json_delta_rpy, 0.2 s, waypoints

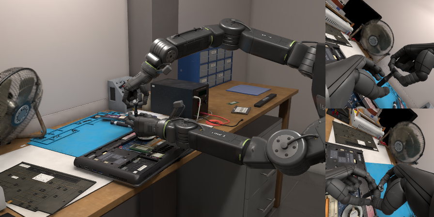R 665 -241 136, 0 0 -100, 100 8 0, 3, tips 17 27 89, 16 48 90, 5 38 53, -9 36 47, -18 35 43. L 662 -235 110, 23 -97 0, -97 -23 0, 23, tips 13 -22 105, 20 -57 106, 5 -57 105, -8 -34 55, -18 -33 50. Camera 730 846 450, -14 -95 -28, -99 14 0

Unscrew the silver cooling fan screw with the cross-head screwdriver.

{"right": {"position": {"x": 0.0, "y": -1.0, "z": -5.2}, "rotation": {"roll": -0.1, "pitch": 0.2, "yaw": 0.5}, "grip": 0.00, "thumb": {"thumb_x": -0.6, "thumb_y": 13.5, "thumb_z": -5.6}, "index": {"index_x": 2.7, "index_y": -12.7, "index_z": -6.2}, "middle": {"middle_x": 0.0, "middle_y": 0.0, "middle_z": -0.1}, "ring": {"ring_x": -0.3, "ring_y": -0.6, "ring_z": -0.4}, "little": {"little_x": 0.6, "little_y": -0.7, "little_z": 0.6}}, "left": {"position": {"x": 0.5, "y": 0.0, "z": -0.4}, "grip": 0.29, "thumb": {"thumb_x": -0.1, "thumb_y": -0.1, "thumb_z": 0.0}, "index": {"index_x": 0.0, "index_y": 0.8, "index_z": 0.0}, "middle": {"middle_x": 0.0, "middle_y": 0.7, "middle_z": 0.0}, "ring": {"ring_x": -0.1, "ring_y": -0.7, "ring_z": -0.4}, "little": {"little_x": 0.2, "little_y": 0.0, "little_z": 0.1}}}
